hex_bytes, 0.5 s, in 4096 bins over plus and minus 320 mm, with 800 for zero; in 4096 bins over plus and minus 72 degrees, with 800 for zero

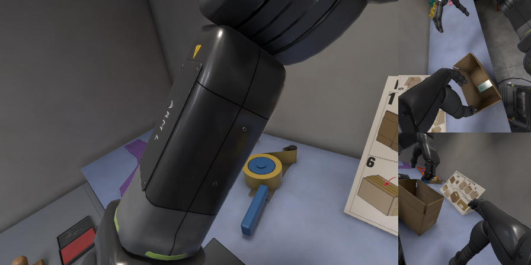R 420 199 -330, -18 91 38, 23 -33 91, 96, tips 14 -27 114, 21 121 114, 4 121 116, -13 122 112, -28 116 93. L 203 173 -122, -30 94 15, -86 -33 39, 59, tips 15 -10 124, 23 -84 125, 7 -84 125, -10 -41 66, -21 -39 60. Base. Head 64 24. Camera 1236, -11 49 87, 98 21 0

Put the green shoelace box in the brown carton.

8028048008008008000008008008008008008008008008008008008008008008004B28FE8A98488526265CC800800800800800800800800800800800800800800800800800800800800
